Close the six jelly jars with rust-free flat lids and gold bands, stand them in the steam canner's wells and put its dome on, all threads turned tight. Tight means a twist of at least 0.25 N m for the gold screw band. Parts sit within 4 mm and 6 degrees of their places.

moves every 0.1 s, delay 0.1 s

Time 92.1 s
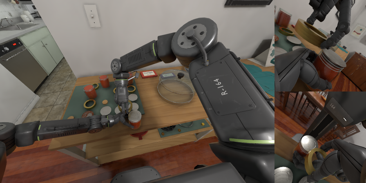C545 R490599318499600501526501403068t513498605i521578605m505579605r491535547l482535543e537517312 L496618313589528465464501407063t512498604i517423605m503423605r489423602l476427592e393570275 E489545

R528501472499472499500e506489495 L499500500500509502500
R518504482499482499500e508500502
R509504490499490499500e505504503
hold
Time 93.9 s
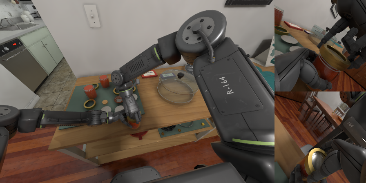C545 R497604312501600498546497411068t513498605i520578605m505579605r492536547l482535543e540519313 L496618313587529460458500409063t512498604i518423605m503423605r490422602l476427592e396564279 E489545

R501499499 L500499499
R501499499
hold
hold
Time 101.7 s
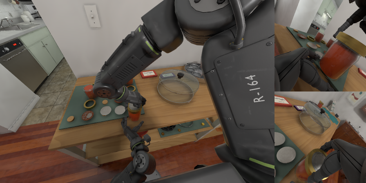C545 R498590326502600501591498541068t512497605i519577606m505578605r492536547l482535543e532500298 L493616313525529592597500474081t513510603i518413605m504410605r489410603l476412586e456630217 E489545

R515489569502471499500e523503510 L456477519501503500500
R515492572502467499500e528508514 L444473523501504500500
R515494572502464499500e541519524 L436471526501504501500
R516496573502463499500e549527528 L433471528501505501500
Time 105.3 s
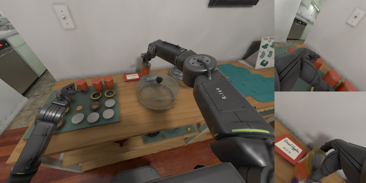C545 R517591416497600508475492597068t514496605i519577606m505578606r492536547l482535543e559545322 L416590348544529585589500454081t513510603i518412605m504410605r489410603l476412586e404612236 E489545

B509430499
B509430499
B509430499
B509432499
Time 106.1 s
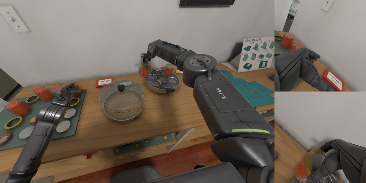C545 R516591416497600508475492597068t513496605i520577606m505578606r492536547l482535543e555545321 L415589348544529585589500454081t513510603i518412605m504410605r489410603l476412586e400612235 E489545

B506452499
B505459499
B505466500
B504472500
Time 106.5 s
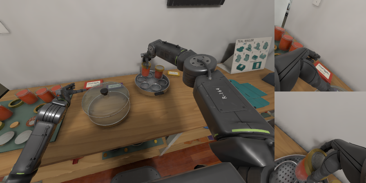C545 R516591416497600508475492597068t513496605i520577606m505578606r492536547l482535543e556545322 L415589348543530585589500454081t513510603i518412605m504410605r489410603l476412586e401612235 E489545

B503480500
B501488500
hold
hold
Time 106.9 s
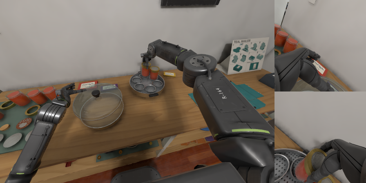C545 R516591416497600508475492597068t513496605i520577606m505578606r492536547l482535543e554545321 L415589348543530585589500454081t513510603i518412605m504410605r489410603l476412586e400612234 E489545

hold
hold
hold
hold
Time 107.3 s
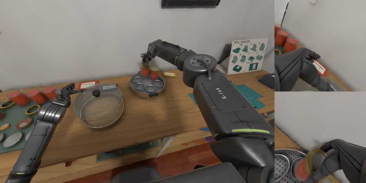C545 R517590416497600508475492597068t513496605i520577606m505578606r492536547l482535543e555545321 L415590348544529585589500454081t513510603i518412605m504410605r489410603l476412586e401612235 E489545

hold
hold
hold
hold
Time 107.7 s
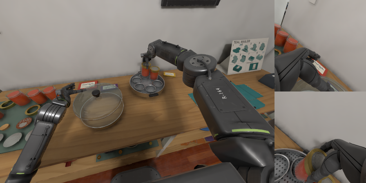C545 R517590416497600508475492597068t513496605i520577606m505578606r492536547l482535543e555545321 L415589348544529585589500454081t513510603i518412605m504410605r489410603l476412586e401612235 E489545

hold
R499497498500502500500
R497497498500503500500
R495497499500505500500
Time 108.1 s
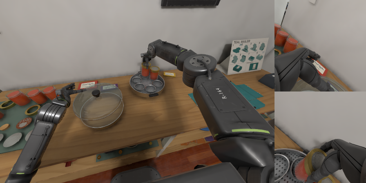C545 R516590416497600508477492597068t513496605i520577606m505578606r492536547l482535543e554545321 L415589348544529585589500454081t513510603i518412605m504410605r489410603l476412586e401612235 E489545

R494497499501506499500
R495497499501506499500
R496497499501505499500
R497497498
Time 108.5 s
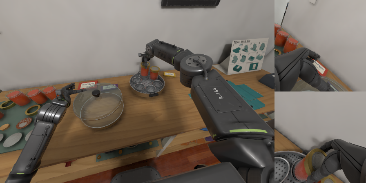C545 R515590417498600508483492598068t513496605i520577606m505578606r492536547l482535543e551545321 L415589348544529585589500454081t513510603i518412605m504410605r489410603l476412586e401612235 E489545

R499497498500502500500
hold
hold
R500498497
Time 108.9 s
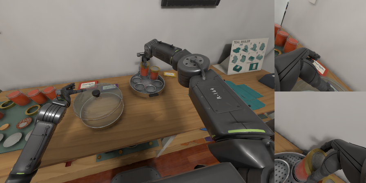C545 R514590417499600508485492599068t513496605i520577606m505578606r492536547l482535543e550545321 L415589348544529585589500454081t513510603i518412605m504410605r489410603l476412586e401612235 E489545

hold
hold
hold
hold
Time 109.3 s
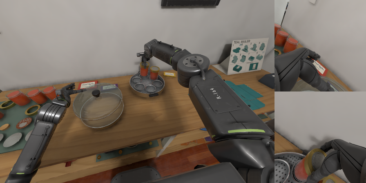C545 R514590417499600508485492599068t513496605i520577606m505578606r492536547l482535543e550545321 L415589348544529585589500454081t513510603i518412605m504410605r489410603l476412586e401612235 E489545

hold
hold
hold
hold
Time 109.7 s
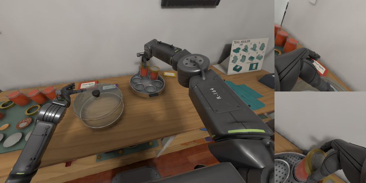C545 R514590417499600508485492599068t513496605i520577606m505578606r492536547l482535543e550545321 L415589348544529585589500454081t513510603i518412605m504410605r489410603l476412586e401612235 E489545

hold
hold
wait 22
R501497498501500499500
R501497499
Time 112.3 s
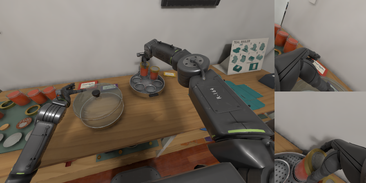C545 R514590417499600509485491598068t513496605i520577606m505578606r492536547l482535543e550545321 L415589348544529585589500454081t513510603i518412605m504410605r489410603l476412586e401612235 E489545

R500498500501500498500
R500499500501500498500
R500501499501500498500
R501503499
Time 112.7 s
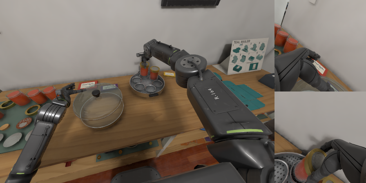C545 R514591418501600509485491598068t513496605i520577606m505578606r492536547l482535543e548546321 L415590348544529585589500454081t513510603i518412605m504410605r489410603l476412586e401612235 E489545

R501507498
R501511497
R501512497
R501511497
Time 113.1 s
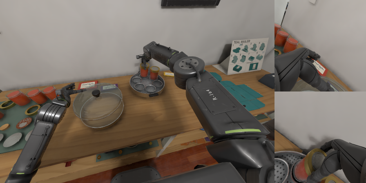C545 R514595418502600510485491598068t513496605i520577606m505578606r492536547l482535543e547548321 L415589348544529585589500454081t513510603i518412605m504410605r489410603l476412586e401612235 E489545

R500508497
R500506497
hold
hold
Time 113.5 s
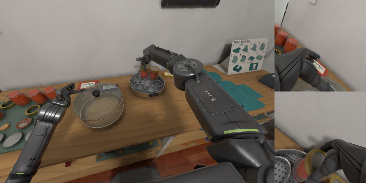C545 R514598418502600510485491598068t513496605i520577606m505578606r492536547l482535543e547550321 L415589348544529585589500454081t513510603i518412605m504410605r489410603l476412586e401612235 E489545

hold
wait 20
R501499498t500516502i498490500m501491499
Rt501500500i500499500m500499500
Rt500499500i500501500m500501500
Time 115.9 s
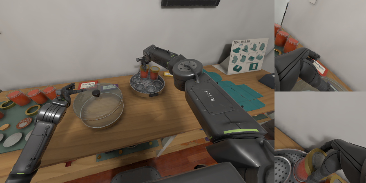C545 R514598418502600510485491598070t513495605i520577606m505578606r492536547l482535543e547550322 L415589348544529585589500454081t513510603i518412605m504410605r489410603l476412586e401612235 E489545

Rt500499500i500502500m500502500
Rt500499500i500502500m500502500
Rt500499500i500502501m500502500
Rt500497499i500508499m500510500r500498502l500498502
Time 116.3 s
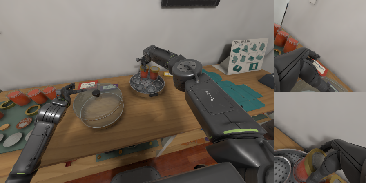C545 R514598418502600510485491598077t513493604i520582606m505582606r492536547l482535543e547550322 L415589348544529585589500454081t513510603i518412605m504410605r489410603l476412586e401612235 E489545

Ri500509498m500511499r500499503l500499502
Rm500507499r500498506l500498505
Ri500503499l500500503
Rt500499500m500499500r500500503
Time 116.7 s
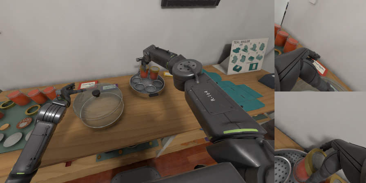C545 R514598418502600510485491598081t513490603i520589604m505590605r492534553l481533547e547550322 L415589348544529585589500454081t513510603i518412605m504410605r489410603l476412586e401612235 E489545

Rr500500502l501500501
Rr500500502l500500501
hold
R501498497l500500501 L501498499
R501494497r500500501 L501496499
R501489496l501499502 L501493499
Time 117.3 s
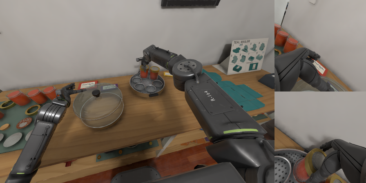C545 R514598418502600510485491598081t513490603i520589604m505590605r492534555l482533548e547550322 L415589348544529585589500454081t513510603i518412605m504410605r489410603l476412586e401612235 E489545

R501484496l500500501 L500492499
R501482496l500500501 L500493499
R501484496
R501488497
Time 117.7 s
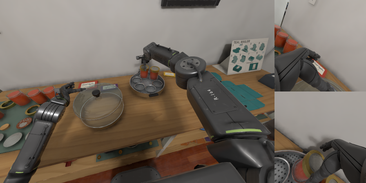C545 R514593417502599510485491598081t513490603i520589604m505590605r492534556l482533550e549546322 L415587348544529585589500454081t513510603i518412605m504410605r489410603l476412586e400612236 E489545

hold
R501497498
hold
L501499499
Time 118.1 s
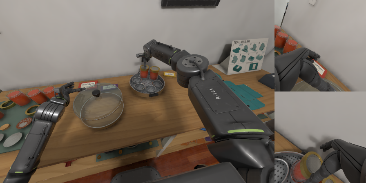C545 R514591417502600510485491598081t513490603i520589604m505590605r492534556l482533550e549546321 L415587348544529585589500454081t513510603i518412605m504410605r489410603l476412586e400612236 E489545

hold
hold
hold
R501499497
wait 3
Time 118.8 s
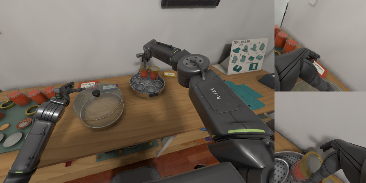C545 R514591417502600510485491598081t513490603i520589604m505590605r492534556l482533550e550545321 L415587348544529585589500454081t513510603i518412605m504410605r489410603l476412586e400612236 E489545

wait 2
B500501500
B499505500
B498512500
B498520501
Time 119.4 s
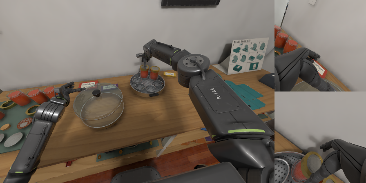C545 R514591417501600510485491598081t513490603i520589604m505590605r492534556l482533550e549545321 L415587348543530585589500454081t513510603i518412605m504410605r489410603l476412586e399612236 E489545

B497528501
B496535501
B495541501
B495547501
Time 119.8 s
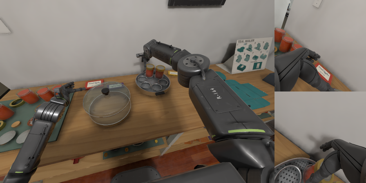C545 R514591417502600510485491598081t513490603i520589604m505590605r492534556l482533550e549545321 L415587348544529585589500454081t513510603i518412605m504410605r489410603l476412586e400612236 E489545

B494552501
B493557502
B492561502
B492564502
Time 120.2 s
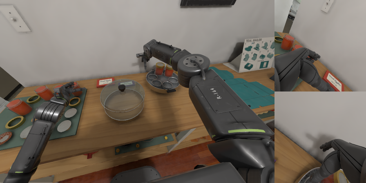C545 R514591417502600510485491598081t513490603i520589604m505590605r492534556l482533550e550545321 L415587348544529585589500454081t513510603i518412605m504410605r489410603l476412586e400612236 E489545

B492567502
B492569502
B492570502
B492570502
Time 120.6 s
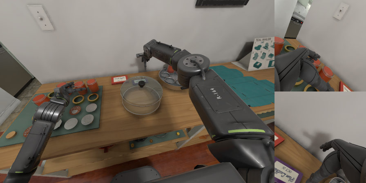C545 R514591417502600510485491598081t513490603i520589604m505590605r492534556l482533550e554545323 L415587348544529585589500454081t513510603i518412605m504410605r489410603l476412586e404612237 E489545

B492569502
B492568501
R502499498 B492566501
B492563502
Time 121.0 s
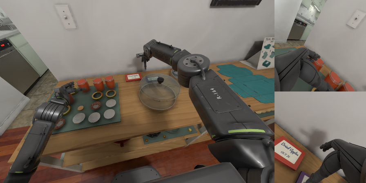C545 R514590417502600510485491598081t513490603i520589604m505590605r492534556l482533550e550545321 L415587348544529585589500454081t513510603i518412605m504410605r489410603l476412586e400612236 E489545

B493559502
B494554502
B494549501
B495544501
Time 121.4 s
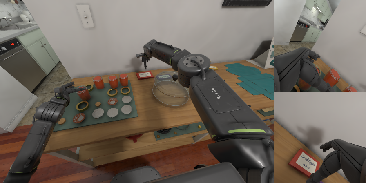C545 R514590417502600510485491598081t513490603i520589604m505590605r492534556l482533550e553545322 L416587348544529585589500454081t513510603i518412605m504410605r489410603l476412586e403612237 E489545

B496538501
B496531501
B497523501
B498516500
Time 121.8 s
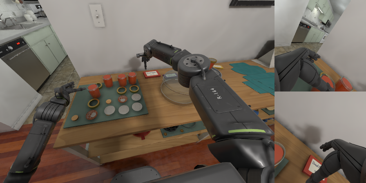C545 R515590417502599510485491598081t513490603i520589604m505590605r492534556l482533550e552545322 L416587348544529585589500454081t513510603i518412605m504410605r489410603l476412586e402612237 E489545

B499509500
hold
hold
hold
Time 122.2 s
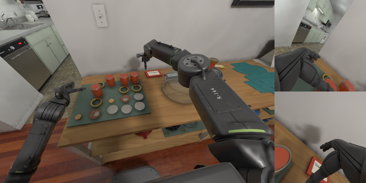C545 R514591417502600510485491598081t513490603i520589604m505590605r492534556l482533550e550545321 L416587348544529585589500454081t513510603i518412605m504410605r489410603l476412586e400612236 E489545

hold
hold
hold
hold
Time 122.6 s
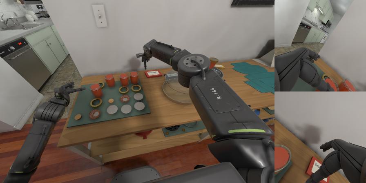C545 R514590417502600510485491598081t513490603i520589604m505590605r492534556l482533550e550545321 L415587348544529585589500454081t513510603i518412605m504410605r489410603l476412586e400612236 E489545

hold
R501499497 L501500499
R501498492500499500500 L502504500
R501496485500498500500 L504510501
R500494471499496500500 L507521503
R500494457498494500500 L508531504500501500500
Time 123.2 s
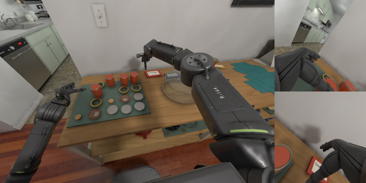C545 R514590414502599510483491598081t513490603i520589604m505590605r492534556l482533550e557542321 L416589349544529585589500454081t513510603i518412605m504410605r489410603l476412586e402613236 E489545

R499493441498491501500e554473486 L508538504
R499493430497488501500e555474481 L508540503500501500500
R498493423496486501500e552479479 L506534502
R498494421495485500500e547485478 L504525501
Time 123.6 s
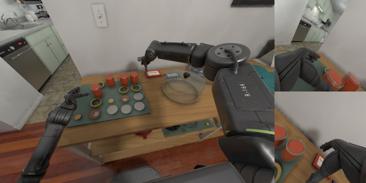C545 R513588395500600509473492596081t513490603i520589604m505590605r492534556l482533550e576532315 L419602350545529585588500453081t513510603i518412605m504410605r489410603l476412586e407618233 E489545

R498496421495484500500e542490478 L501513500
R497498421495484500500e537493479
R497500422495484499500e532496480 L500501499500500500500
R497502423495485499500e528499482
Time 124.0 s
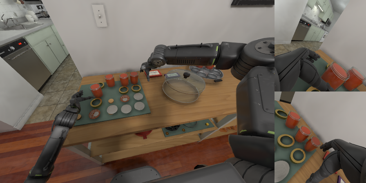C545 R512586365499600505454495589081t513490603i520589604m505590605r492534556l482533550e590529308 L419607351545529585588500453081t513510603i518412605m504410605r489410603l476412586e409619232 E489545

R498504431496487499500e521500485
R498506441496490500500e517500488
R499507456497493499500
R499506470
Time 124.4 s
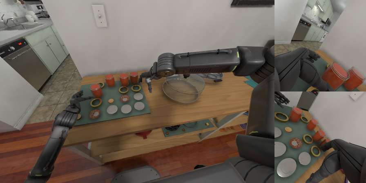C545 R512588344500600501443499582081t513490603i520589604m505590605r492534556l482533550e597530303 L419607351545529584588500453081t513510603i518412605m504410605r489410603l476412586e409619232 E489545

R499503483
R500501492499499500500
R500500497
hold
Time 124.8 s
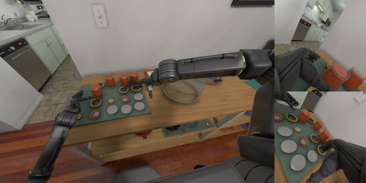C545 R512589340500600501441500581081t513490603i520589604m505590605r492534556l482533550e598530302 L419607351545529584588500453081t513510603i518412605m504410605r489410603l476412586e409619232 E489545

hold
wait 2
R499500500
hold
hold
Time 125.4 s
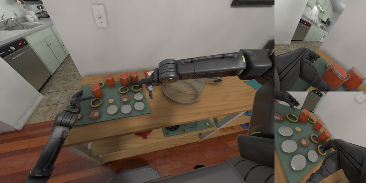C545 R511590340500600500441500581081t513490603i520589604m505590605r492534556l482533550e597530303 L419607351545529584588500453081t513510603i518412605m504410605r489410603l476412586e409619232 E489545

hold
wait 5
L503501503
L506504509
L510509518
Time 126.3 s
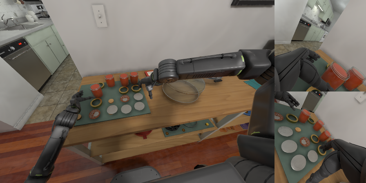C545 R511590340500600500441500581081t513490603i520589604m505590605r492534556l482533550e597530303 L419608352545529585588500453081t513510603i518412605m504410605r489410603l476412586e410619233 E489545

L514513525
L517516530e519505528
L518516531
L515513525
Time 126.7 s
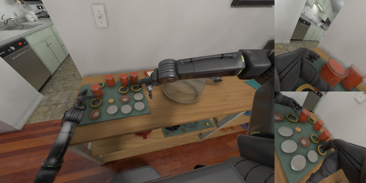C545 R511590340500600500441500581081t513490603i520589604m505590605r492534556l482533550e597530303 L424612360545529584588500453081t513510603i518412605m504410605r489410603l476412586e416621242 E489545

L511509517
L506505509
hold
hold
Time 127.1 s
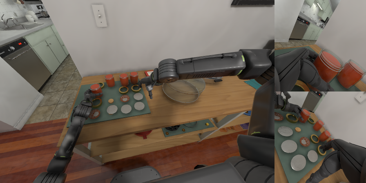C545 R511589340500600500441500581081t513490603i520589604m505590605r492534556l482533550e597530302 L427615367545529584588500453081t513510603i518412605m504410605r489410603l476412586e419621246 E489545

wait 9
Lt500492501i500503501m500504500r500503500l500502501
Lt500491501i500505500m500506500r500505500l501504502
Lt500491501l500503502
Lt500494500i500499500m500506500r500504500l500501501
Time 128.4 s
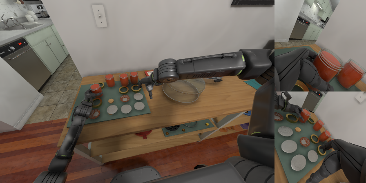C545 R511589340500600500441500581081t513490603i520589604m505590605r492534556l482533550e597530303 L427615367545529584588500453075t513503604i517416606m504415605r489414603l477415587e420621246 E489545

Lt500499500i500496499m500506500r500504500l500501501
Ll500503502
Lm500505500r500504500l500504502
Lm500505500r500504500l500504502
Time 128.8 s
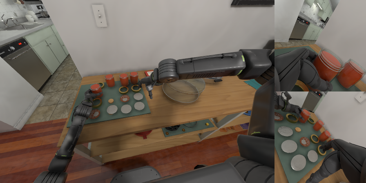C545 R511589340500600500441500581081t513490603i520589604m505590605r492534556l482533550e597530303 L428615367545529584588500453072t513502604i518414605m504420605r490418603l477417589e420621246 E489545

Lt500491501i500503501m500502500l500503501
Lt501477500i500510502m500505500
Lt502464496i500517503m500508500
Lt502463494i500516502m500512499r500505500
